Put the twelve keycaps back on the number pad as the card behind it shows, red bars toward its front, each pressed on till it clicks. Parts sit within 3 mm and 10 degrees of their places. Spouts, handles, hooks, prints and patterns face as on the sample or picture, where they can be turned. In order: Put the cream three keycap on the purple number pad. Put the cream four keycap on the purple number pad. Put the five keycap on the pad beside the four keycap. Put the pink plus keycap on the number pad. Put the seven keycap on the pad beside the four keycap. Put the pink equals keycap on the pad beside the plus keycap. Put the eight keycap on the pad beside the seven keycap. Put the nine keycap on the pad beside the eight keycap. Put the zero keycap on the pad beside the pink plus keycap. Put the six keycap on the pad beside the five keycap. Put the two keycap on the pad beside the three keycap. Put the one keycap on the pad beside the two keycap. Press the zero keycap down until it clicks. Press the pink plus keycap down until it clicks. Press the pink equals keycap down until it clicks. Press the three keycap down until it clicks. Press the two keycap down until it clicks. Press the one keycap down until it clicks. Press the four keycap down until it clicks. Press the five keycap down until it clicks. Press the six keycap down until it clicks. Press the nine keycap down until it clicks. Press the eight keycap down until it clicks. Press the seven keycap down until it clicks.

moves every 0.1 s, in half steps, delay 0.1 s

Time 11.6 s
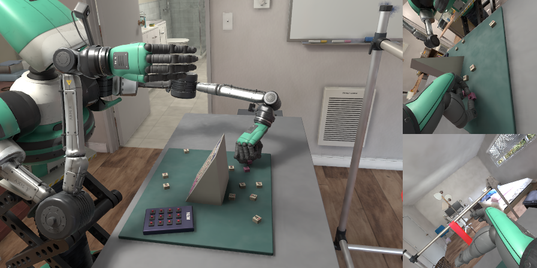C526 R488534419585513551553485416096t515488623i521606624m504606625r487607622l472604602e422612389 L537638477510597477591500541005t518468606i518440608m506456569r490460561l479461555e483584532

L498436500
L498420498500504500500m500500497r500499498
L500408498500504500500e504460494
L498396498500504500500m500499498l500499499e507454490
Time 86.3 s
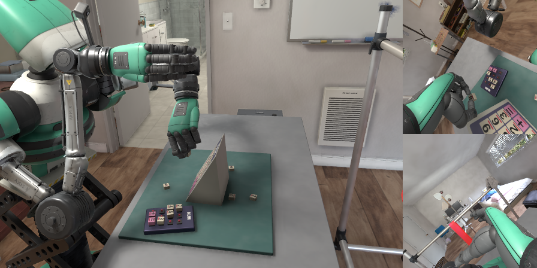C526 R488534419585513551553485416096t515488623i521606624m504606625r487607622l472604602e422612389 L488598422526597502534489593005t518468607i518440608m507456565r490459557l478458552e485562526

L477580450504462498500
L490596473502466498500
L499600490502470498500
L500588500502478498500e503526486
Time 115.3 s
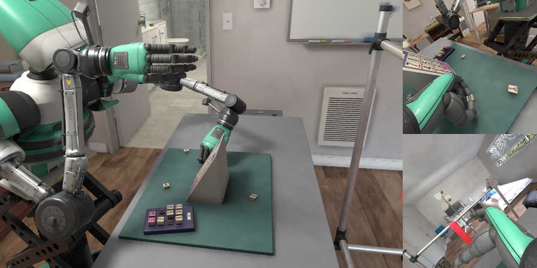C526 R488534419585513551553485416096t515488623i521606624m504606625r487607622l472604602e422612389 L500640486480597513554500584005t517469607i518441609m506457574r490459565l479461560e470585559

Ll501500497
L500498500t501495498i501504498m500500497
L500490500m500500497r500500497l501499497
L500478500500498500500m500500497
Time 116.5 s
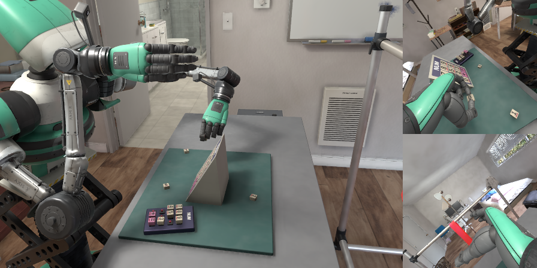C526 R488534420585513551553485417096t515488623i521606624m504606625r487607622l472604602e422612389 L500616485477597506525500597005t518468607i519440608m506456566r490459558l479459552e465578566

L479460460500460500500t499496498m500500499r500499499e485480515
L475470452500460500500
L470480444500460500500
L466490437498460502500
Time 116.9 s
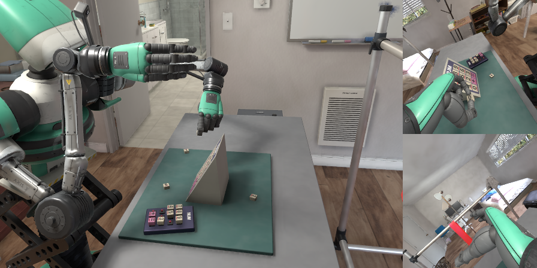C526 R487534419585513551553485416096t515488623i521606624m504606625r487607622l472604602e422612389 L495609476476597500496499600005t518468607i519440609m506456565r490458557l479459552e462575569

L465494431498460500500
L461498429500460500500
L461498427500460500500
L461498427500460500500
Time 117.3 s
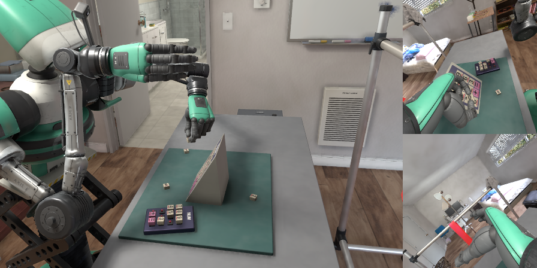C526 R488534419585513551553485416096t515488623i521606624m504606625r487607622l472604602e422612389 L488608461477597493468500595005t518468607i519440609m506456565r490458557l479459552e464575567

L461500427500460500500e537500461
L459500427500460502500e544498449
L461500427500460500500
L461500427500460500500
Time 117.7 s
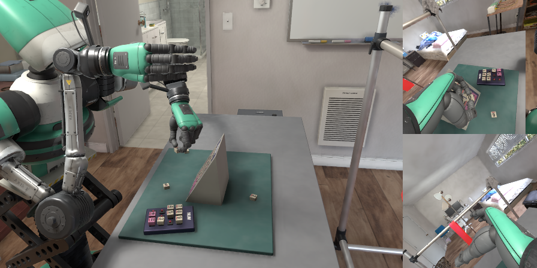C526 R488535420585513551553485416096t515488623i521606624m504606625r487607622l472604602e422612389 L479608446480597487442499582005t517468607i519440609m506456565r490458557l479459552e471575559

L461498427500458500500
L461500429500458500500
L463502431500458498500
L466508437500460498500
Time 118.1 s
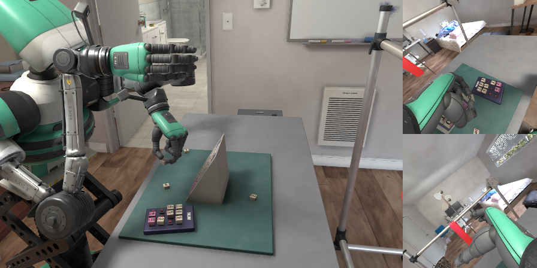C526 R488534420585513551553485416096t515488623i521606624m504606625r487607622l472604602e422612389 L472608431485597481421499561005t517468607i519440609m506456565r490458557l479459552e482576540

L468512444500460500500e519492395
L473518452500460500500
L477524460500460500500
L482534473500460500500
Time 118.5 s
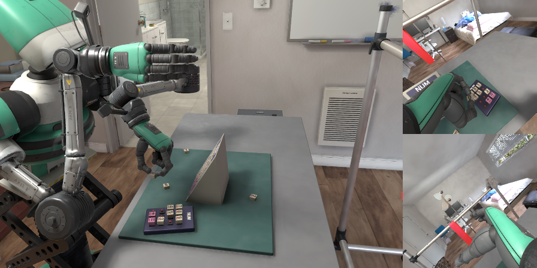C526 R488534419585513551553485416096t515488623i521606624m504606625r487607622l472604602e422612389 L466611419491597478407499536005t517468607i519440609m506456565r490458557l479459552e486575517

L489544485500460498500
L494550494500462498500
L496552498500464500500e493516459
L498550500500470500500t501497498e494500468
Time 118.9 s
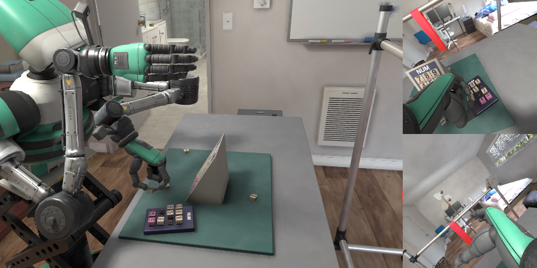C526 R488534419585513551553485416096t515488623i521606624m504606625r487607622l472604602e422612389 L464620416497597476400499508005t517468607i519440609m506456565r490458557l479459552e485579503

L500546502500478500500e496496478
L500536502500486500500
L500526502
L500516500
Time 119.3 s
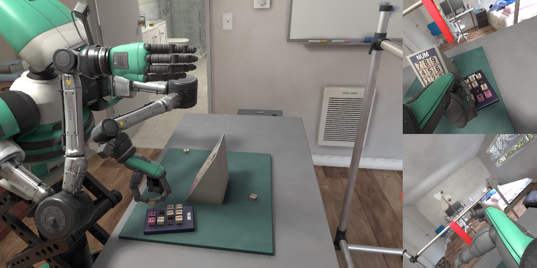C526 R488534419585513551553485416096t515488623i521606624m504606625r487607622l472604602e422612389 L464629416501597476400499494005t518468607i519440608m506456565r490458557l479459552e484580498

L500508500
hold
hold
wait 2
L500502502498500502500
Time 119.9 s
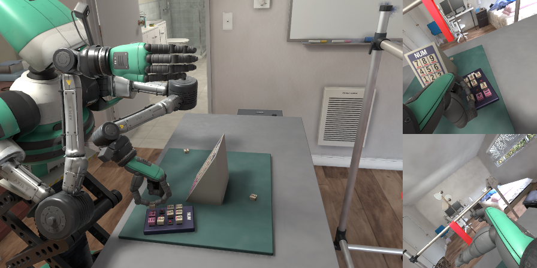C526 R488534419585513551553485416096t515488623i521606624m504606625r487607622l472604602e422612389 L464631416501597476400499494005t518468607i519440608m506456565r490458557l479459552e484581498

L500506502496500502500
L500510502
L500512502
L500510500
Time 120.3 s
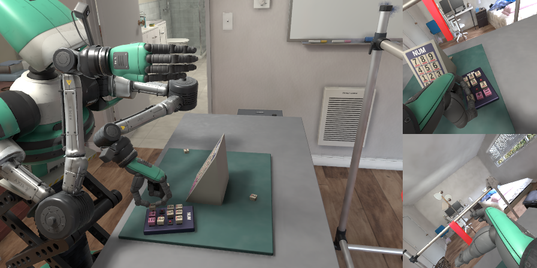C526 R488534419585513551553485416096t515488623i521606624m504606625r487607622l472604602e422612389 L464632416500597474400498494005t518468607i519440608m506456565r490458557l479459552e484582499

L500508500
hold
L500502500
hold
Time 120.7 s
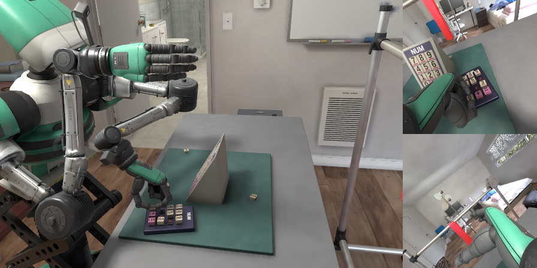C526 R488534419585513551553485416096t515488623i521606624m504606625r487607622l472604602e422612389 L464634416500597474400498494005t518468607i519440608m506456565r490458557l479459552e484583499

hold
L498500500
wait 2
Lt500498499i500504498
L500496500t500499499i500501499
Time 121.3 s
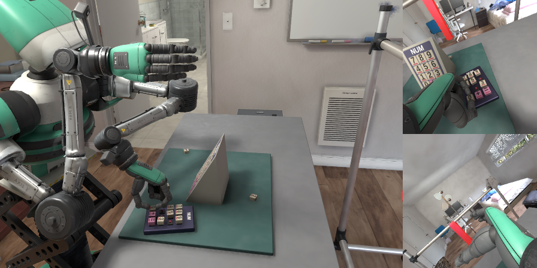C526 R488534419585513551553485416096t515488623i521606624m504606625r487607622l472604602e422612389 L464634416500597474400498494005t518468607i519440609m506456565r490458557l479459552e484583499

L500494500t500501500i500499500
L498492500t500502500
L498488500t500503501i500498500
L500482502t500504500i500495500m500500502r500500501l500500501
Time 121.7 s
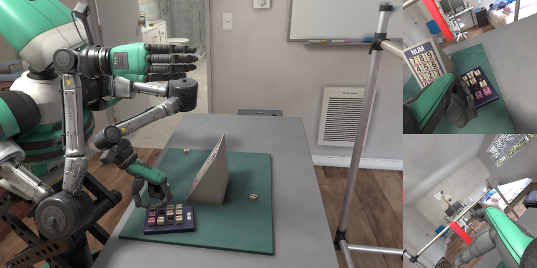C526 R488534419585513551553485416096t515488623i521606624m504606625r487607622l472604602e422612389 L464633416500597474400498494006t518469607i519440608m506456565r490458557l479459552e484583499

L502470506502500500500t499503500i499494500m500501505r500501504l500502503e504478504
L503462518504496500500m500500506l501503503e506458506
L507472547510492501500m500500506l501502503e507438519
L513490575518486501500i500500499m500500505r500502503l501501503e508426533
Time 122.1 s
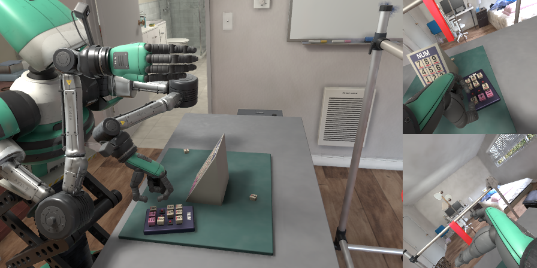C526 R488534419585513551553485416096t515488623i521606624m504606625r487607622l472604602e422612389 L464628418500597475400498493012t518472607i518434608m506457569r490459560l478461555e485578499

L515502593522482502500r500502503e503420538
L515506599522482504500r500501503e499434544
L515510595522482504500r500500502l500500501e497448544
L514516583520484503500l500500501e499468542
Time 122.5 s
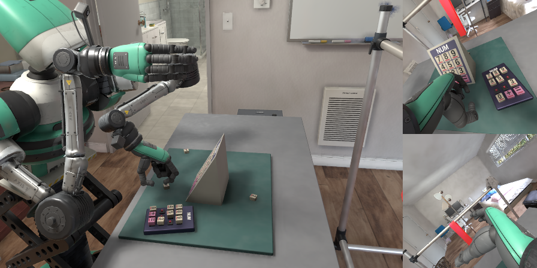C526 R488534419585513551553485417096t515488623i521606624m504606625r487607622l472604602e422612389 L467627436501599488402499482012t517473607i518434608m506457574r490461564l479462558e486563508

L510522561516488503500i499500500r500499501e500490528
L505526538510492503500r500499501l500499501e503506518
L503524518r500499501e500510502
L500520506l500499501
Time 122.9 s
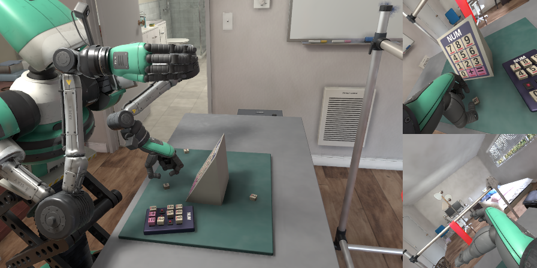C526 R488534420585513551553485417096t515488623i521606624m504606625r487607622l472604602e422612389 L469632450499600499404499473012t517473607i517434608m506457574r490460565l479462559e485560514

L500510500r500500501
hold
L500500500
hold
hold
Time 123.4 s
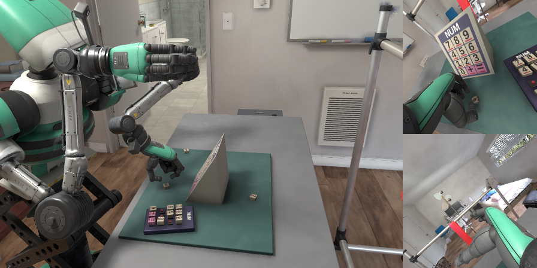C526 R488534419585513551553485416096t515488623i521606624m504606625r487607622l472604602e422612389 L469634451499600500404499473012t517473607i517434608m506457574r490460566l478461560e486561514

L498510500500502500500
L498518500
L500522500
L500518500
